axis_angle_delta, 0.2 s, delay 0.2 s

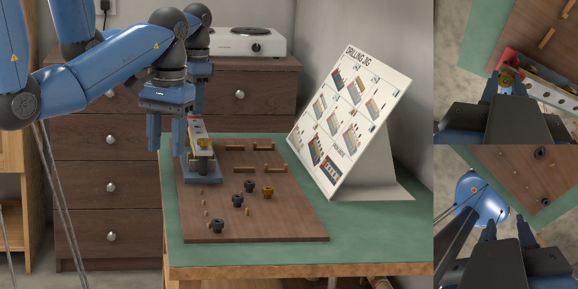R 336 28 887, 0 -1 -100, 90 -44 0, 41. L 365 479 845, 0 0 -100, 42 -91 0, 28. Base. Camera 444 -1202 1295, -1 95 -31, 100 2 4

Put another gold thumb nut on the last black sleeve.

right position: 2.3 6.4 -0.1; rotation: 0.03 -0.01 1.00 15.2
left position: 0.1 0.1 0.0; rotation: 0.00 0.00 -1.00 50.8; gripper: 0.0
base: 0.0 0.0 0.0
